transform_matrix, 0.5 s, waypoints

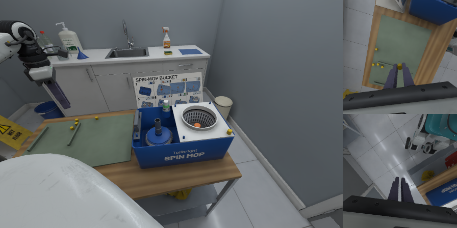R 361 -279 310, 0 1 -100, -7 100 1, 9. L 244 669 254, 0 0 -100, -35 -93 0, 17. Base. Head 34 40. Camera 140 48 567, 63 43 -65, 56 -83 0
right matrix: -0.998 -0.065 -0.001 0.361 -0.065 0.998 0.015 -0.279 0.000 0.015 -1.000 0.310; gripper: 0.009
left matrix: 0.935 -0.355 0.004 0.244 -0.355 -0.935 0.000 0.669 0.004 -0.002 -1.000 0.254; gripper: 0.017
base: 0.000 0.000 0.000
head: 0.599 0.701

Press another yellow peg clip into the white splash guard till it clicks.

right matrix: -0.998 -0.065 -0.001 0.360 -0.065 0.998 0.015 -0.280 0.000 0.015 -1.000 0.310
left matrix: 0.935 -0.355 0.003 0.246 -0.355 -0.935 0.001 0.668 0.002 -0.002 -1.000 0.254; gripper: 0.008
base: 0.005 0.000 -0.164
